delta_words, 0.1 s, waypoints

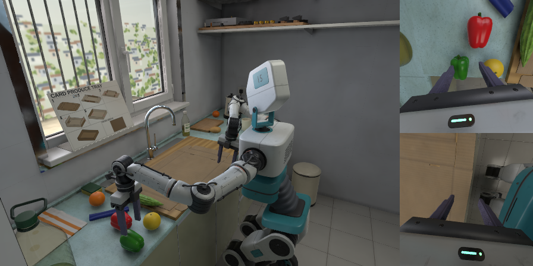R 129 687 1241, -15 98 9, 85 17 -50, 75. L -292 677 750, -1 100 -4, 36 4 93, 77. Base. Camera 761, -1 37 93, 100 3 0

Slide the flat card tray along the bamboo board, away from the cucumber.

R right 1 down 15 tipaway 0 L up 10 away 13 ccw 3
